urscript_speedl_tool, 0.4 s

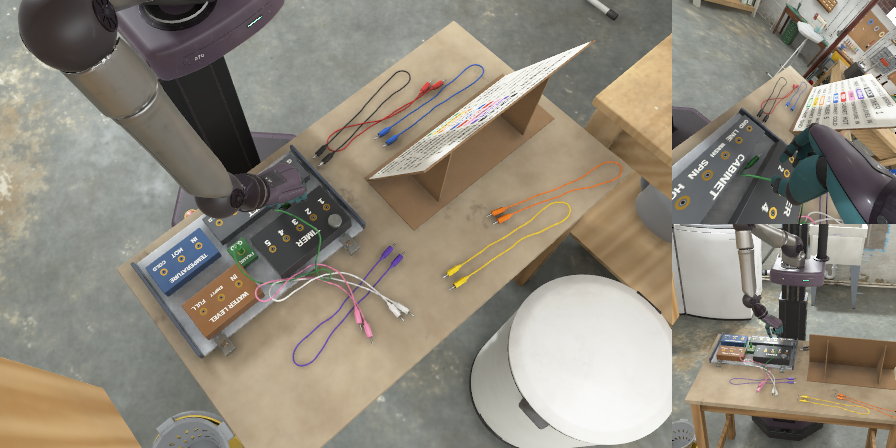R -156 1043 491, 0 100 0, 72 0 70, 11, tips 15 28 124, 15 65 125, 7 43 74, -10 40 66, -22 39 59. Base. Camera 1149, -5 92 38, 100 5 0

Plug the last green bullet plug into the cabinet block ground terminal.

speedl(in_tool([0.027, -0.013, 0.100, 0.02, 0.00, -0.09]), a=5)
rq_move(226)
set_thumb([0.000, 0.000, 0.000])
set_index([0.000, 0.000, 0.000])
set_middle([0.000, 0.000, 0.000])
set_ring([0.000, 0.000, 0.000])
set_little([0.000, 0.000, 0.000])
set_base([0.000, 0.000, 0.000])
